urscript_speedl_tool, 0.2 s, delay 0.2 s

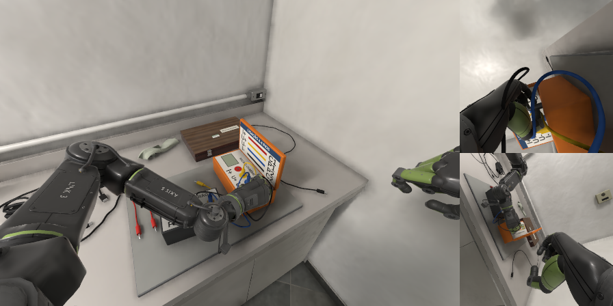R 306 248 191, 4 87 49, -79 -27 55, 14, tips 17 27 106, 17 68 108, 6 44 74, -10 40 66, -21 39 60. L 77 440 390, 7 36 93, -99 11 3, 4, tips 17 -33 106, 18 -61 107, 7 -44 69, -10 -42 62, -21 -40 56. Base. Camera 1439, 0 63 78, 100 0 0

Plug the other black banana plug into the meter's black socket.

speedl(in_tool([0.000, 0.000, 0.000, 0.00, 0.00, 0.00]), a=5) # right
rq_move(218) # right
set_thumb([0.000, 0.000, 0.000]) # right
set_index([0.000, 0.000, 0.000]) # right
set_middle([0.000, 0.000, 0.000]) # right
set_ring([0.000, 0.000, 0.000]) # right
set_little([0.000, 0.000, 0.000]) # right
speedl(in_tool([-0.001, 0.000, -0.005, 0.00, 0.00, 0.00]), a=5) # left
rq_move(215) # left
set_thumb([0.000, 0.000, 0.000]) # left
set_index([0.000, 0.000, 0.000]) # left
set_middle([0.000, 0.000, 0.000]) # left
set_ring([0.000, 0.000, 0.000]) # left
set_little([0.001, 0.000, 0.006]) # left
set_base([0.000, 0.000, 0.00])
